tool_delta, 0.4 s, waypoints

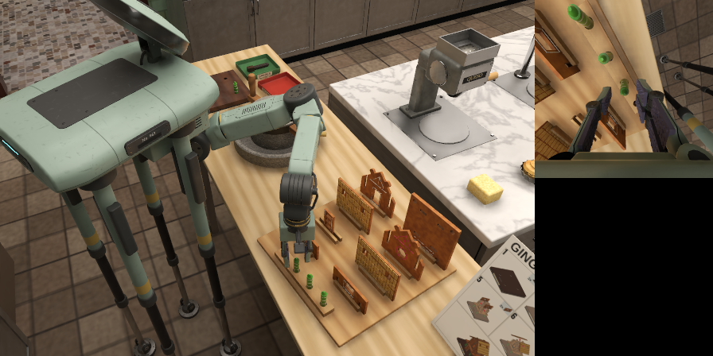R 33 953 701, 0 100 0, -100 0 -3, 40. Base. Camera 1045, -3 69 72, 100 5 0

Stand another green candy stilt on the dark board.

R500500531500500500500 B500500500
